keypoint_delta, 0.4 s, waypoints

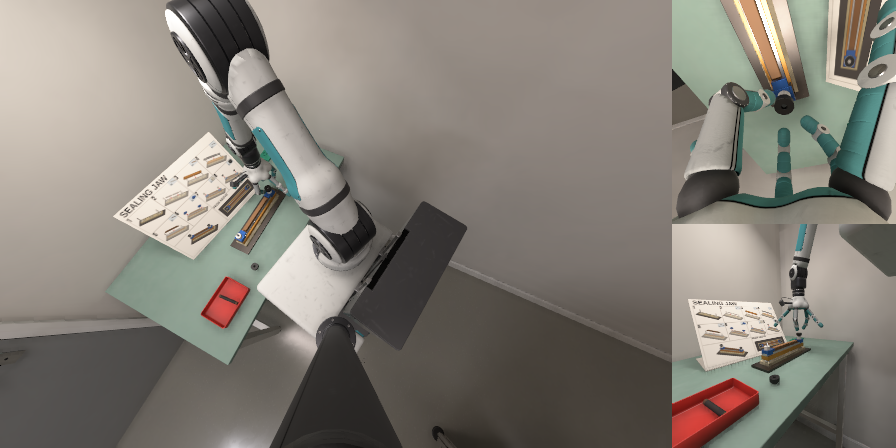R -290 802 486, 0 100 1, 14 -1 99, 45, tips 0 -31 147, 113 -37 129, 18 25 147, -18 24 147, -111 -36 131. Base. Camera 927, 0 93 36, 100 0 0

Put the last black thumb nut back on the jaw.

R490499418531500496469500500t500500500i500500501m500500500r500500501l499499498 B500500500
